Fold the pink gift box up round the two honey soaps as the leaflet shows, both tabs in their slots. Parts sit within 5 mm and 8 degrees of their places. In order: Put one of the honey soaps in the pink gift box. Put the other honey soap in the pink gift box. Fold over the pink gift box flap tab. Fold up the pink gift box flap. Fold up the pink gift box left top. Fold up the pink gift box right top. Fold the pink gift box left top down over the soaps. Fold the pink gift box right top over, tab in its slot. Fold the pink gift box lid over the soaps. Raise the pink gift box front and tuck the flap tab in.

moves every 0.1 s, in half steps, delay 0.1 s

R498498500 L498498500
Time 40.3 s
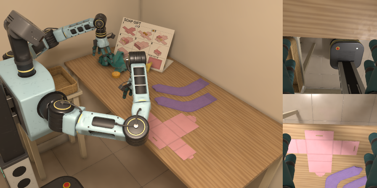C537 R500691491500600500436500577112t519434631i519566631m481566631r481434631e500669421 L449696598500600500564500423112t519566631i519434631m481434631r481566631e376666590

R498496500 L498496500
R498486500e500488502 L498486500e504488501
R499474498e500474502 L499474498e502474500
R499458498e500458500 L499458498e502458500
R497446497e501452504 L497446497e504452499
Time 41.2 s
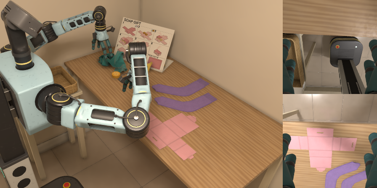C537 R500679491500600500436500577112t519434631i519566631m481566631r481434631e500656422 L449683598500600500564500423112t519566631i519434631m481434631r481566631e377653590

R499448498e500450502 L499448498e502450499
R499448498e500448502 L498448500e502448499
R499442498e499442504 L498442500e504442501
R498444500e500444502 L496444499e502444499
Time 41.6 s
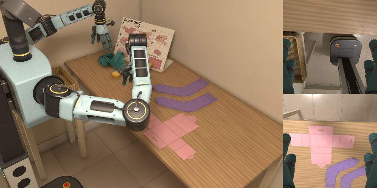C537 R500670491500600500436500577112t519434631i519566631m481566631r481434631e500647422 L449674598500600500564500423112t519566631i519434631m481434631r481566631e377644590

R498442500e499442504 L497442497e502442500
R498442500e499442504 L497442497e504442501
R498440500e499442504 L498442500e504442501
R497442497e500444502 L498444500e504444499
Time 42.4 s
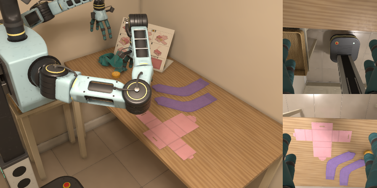C537 R500651491500600500436500577112t519434631i519566631m481566631r481434631e500628421 L449656598500600500564500423112t519566631i519434631m481434631r481566631e377625590

hold
hold
hold
L497500497499500498500
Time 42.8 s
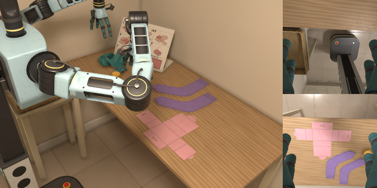C537 R500650491500600500436500577112t519434631i519566631m481566631r481434631e500627421 L449655598500600500564500423112t519566631i519434631m481434631r481566631e377624590

L498508491496496493500e485494505
L500520484489492485500e469490509
L500532473478484479500e452484513
L497544460466476472500
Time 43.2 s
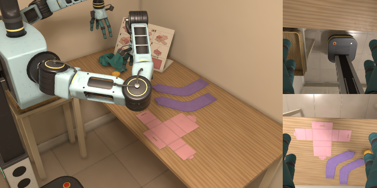C537 R500650491500600500436500577112t519434631i519566631m481566631r481434631e500627421 L449657596505600496566494425112t519566631i519434631m481434631r481566631e372623592

Re501500504 L488552444450462468500e411482512
Re501502502 L481554432432444466500e391478510
Re501502502 L473548428414424466500e374474502
Re501500506 L470536434397402468500e367492490
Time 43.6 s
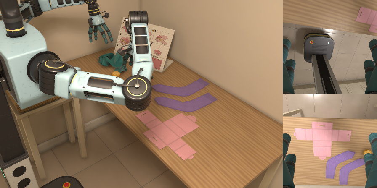C537 R500650491500600500436500577112t519434631i519566631m481566631r481434631e500627421 L449665587523594476575467443112t519566631i519434631m481434631r481566631e360621593

Re501502504 L470524452385382472500e361502478
Re501504504 L471514483375366479500e364512467
L466516515372358487500e370524458
L458528542374356494500e382532450
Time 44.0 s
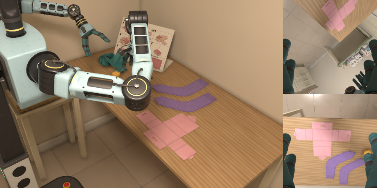C537 R499650491500600500436500577112t519434631i519566631m481566631r481434631e500627422 L445669578568557454573445540112t519566631i519434631m481434631r481566631e331621588

L445544553383364502500e398532446
L437558551394380506500e418530448
L436562539409400510500
L446556522430426510500
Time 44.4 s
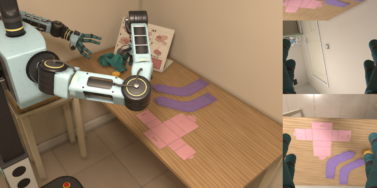C537 R499650491500600500436500577112t519434631i519566631m481566631r481434631e500628422 L437676587593536489513498599112t519566631i519434631m481434631r481566631e315627579

L463540510455452508500
L481520502
hold
L497500497498498500500
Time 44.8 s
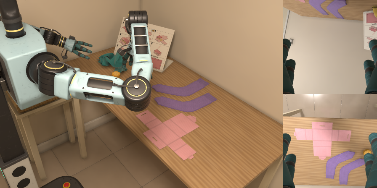C537 R500650491500600500436500577112t519434631i519566631m481566631r481434631e500628422 L431683590592539505485523596112t519566631i519434631m481434631r481566631e311629576

hold
L499498498500500500500
hold
L499502504501498502500
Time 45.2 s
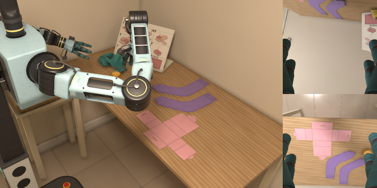C537 R500650491500600500436500577112t519434631i519566631m481566631r481434631e500628422 L431683590592539506484524596112t519566631i519434631m481434631r481566631e311630576

L498510516502492509500
L498522536506484518500
L498538555510478529500
L495556565511472540500
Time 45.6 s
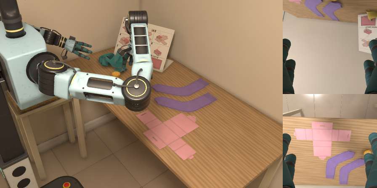C537 R500650491500600500436500577112t519434631i519566631m481566631r481434631e500628422 L430686594589544511477521595112t519566631i519434631m481434631r481566631e314628578

L492572560509470551500
L488586542506470561500
L482596514500476570500
L473600482493484576500e586518538
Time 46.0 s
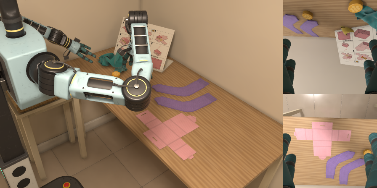C537 R500650491500600500436500577112t519434631i519566631m481566631r481434631e500628422 L429697604573564526460509591112t519566631i519434631m481434631r481566631e321626583

L466596451482492576500e563570519
Re500496498 L460584425473500572500e546592504
L456570414467504562500e535584498
L459552419468506550500e532568495
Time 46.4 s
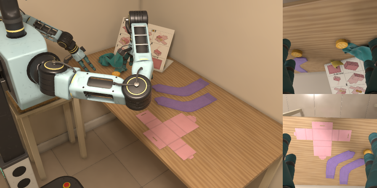C537 R500650491500600500436500577112t519434631i519566631m481566631r481434631e500627421 L423715597533592521454496588112t519566631i519434631m481434631r481566631e334637588

L474528443476506531500e523540497
L487514468486502517500
L495504487
hold
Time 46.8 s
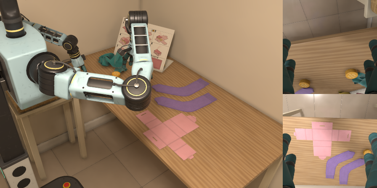C537 R500650491500600500436500577112t519434631i519566631m481566631r481434631e500627422 L418721587516598508456500590112t519566631i519434631m481434631r481566631e337642588

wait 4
L499498498
hold
hold
hold
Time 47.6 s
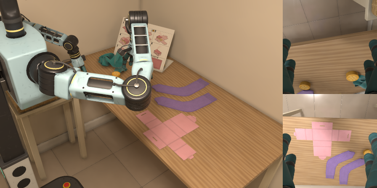C537 R500650491500600500436500577112t519434631i519566631m481566631r481434631e500627422 L418721587516598507456500590112t519566631i519434631m481434631r481566631e337642588

B503500500
B510500501
B519500503
B528500505
B536500506
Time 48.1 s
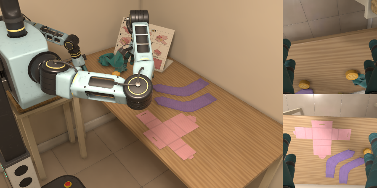C537 R503649494500600500435500576112t519434631i519566631m481566631r481434631e506627427 L421720590516598508455500590112t519566631i519434631m481434631r481566631e342642592

B543500506
B548500506
B552501507
B555501508
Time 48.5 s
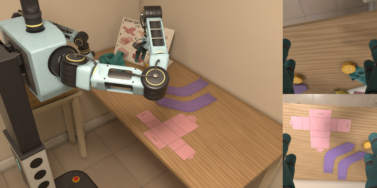C537 R517650509500600500434500575112t519434631i519566631m481566631r481434631e521627442 L433721603515598508454500589112t519566631i519434631m481434631r481566631e354642604

B557500509
B557500508
B555500508
B551501507
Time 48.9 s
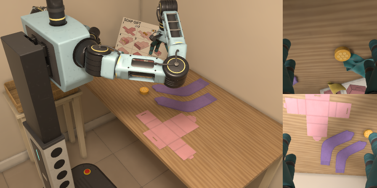C537 R534650528500600500432500574112t519434631i519566631m481566631r481434631e540627461 L448721620515599508452500588112t519566631i519434631m481434631r481566631e369642618

B547500507
B541500506
B534500505
B526500504
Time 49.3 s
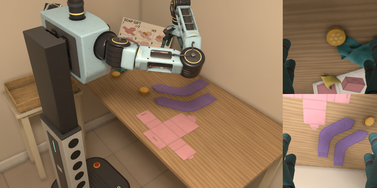C537 R546650541500600500431500572112t519434631i519566631m481566631r481434631e551627472 L458721632515599508450500587112t519566631i519434631m481434631r481566631e377642627

B518500503
B509500501
hold
hold
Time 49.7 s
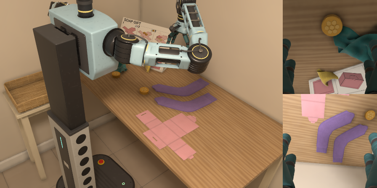C537 R552650548500600500430500572112t519434631i519566631m481566631r481434631e557627478 L463721638515599508449500586112t519566631i519434631m481434631r481566631e382642632

hold
hold
hold
R485534519t500508500i500492500m500492500r500508500e501496504 L500510500t500492500i500508500m500508500r500492500
